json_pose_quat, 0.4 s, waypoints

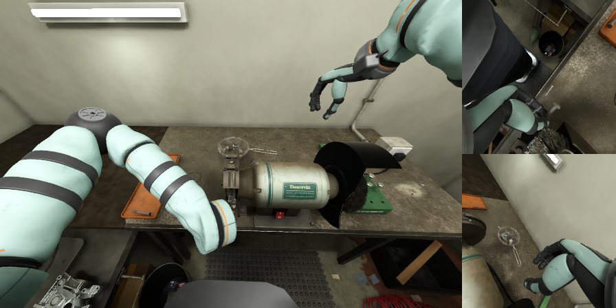R 456 -205 373, 0 0 -100, 96 30 0, 28, tips 13 19 104, 18 60 106, 3 59 105. L 324 39 105, 87 -10 -48, 48 -4 88, 3, tips 12 -31 104, 18 -46 106, 4 -47 106. Base. Head 2 40. Camera 103 3 552, 73 2 -68, 3 -100 0
{"right": {"position": [0.456, -0.205, 0.373], "rotation": [0.000, 0.593, 0.805, 0.002], "gripper": 0.028, "thumb": [0.013, 0.019, 0.104], "index": [0.018, 0.060, 0.106], "middle": [0.003, 0.059, 0.105]}, "left": {"position": [0.324, 0.039, 0.105], "rotation": [0.383, 0.636, 0.579, 0.337], "gripper": 0.003, "thumb": [0.012, -0.031, 0.104], "index": [0.018, -0.046, 0.106], "middle": [0.004, -0.047, 0.106]}, "base": [0.000, 0.000, 0.000], "head": [0.031, 0.699]}

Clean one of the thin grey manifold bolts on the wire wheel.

{"left": {"gripper": 0.000, "thumb": [0.014, -0.045, 0.099], "index": [0.017, -0.037, 0.102], "middle": [0.004, -0.041, 0.103]}}
